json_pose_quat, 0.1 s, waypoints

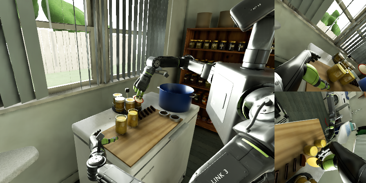R 454 -269 192, 32 -28 -90, 17 96 -24, 0, tips 16 41 124, 24 54 125, 7 54 125, -10 42 56, -22 41 51. L 564 -10 70, -24 -95 -21, -97 25 0, 91, tips 15 6 124, 21 -100 126, 4 -100 125, -13 -100 122, -28 -100 105. Base. Camera 309 562 527, 18 -92 -34, -98 -20 4
{"right": {"position": [0.454, -0.269, 0.192], "rotation": [0.172, 0.061, 0.974, -0.135], "gripper": 0.000, "thumb": [0.016, 0.041, 0.124], "index": [0.024, 0.054, 0.125], "middle": [0.007, 0.054, 0.125], "ring": [-0.010, 0.042, 0.056], "little": [-0.022, 0.041, 0.051]}, "left": {"position": [0.564, -0.010, 0.070], "rotation": [0.496, 0.477, -0.615, 0.385], "gripper": 0.091, "thumb": [0.015, 0.006, 0.124], "index": [0.021, -0.100, 0.126], "middle": [0.004, -0.100, 0.125], "ring": [-0.013, -0.100, 0.122], "little": [-0.028, -0.100, 0.105]}, "base": [0.000, 0.000, 0.000]}

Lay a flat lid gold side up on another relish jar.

{"right": {"position": [0.452, -0.233, 0.200], "rotation": [0.210, -0.086, 0.954, -0.196], "thumb": [0.016, 0.052, 0.120], "index": [0.023, 0.049, 0.124], "middle": [0.006, 0.050, 0.123], "little": [-0.021, 0.041, 0.052]}, "left": {"position": [0.564, -0.009, 0.070], "gripper": 0.092, "ring": [-0.013, -0.099, 0.122]}}
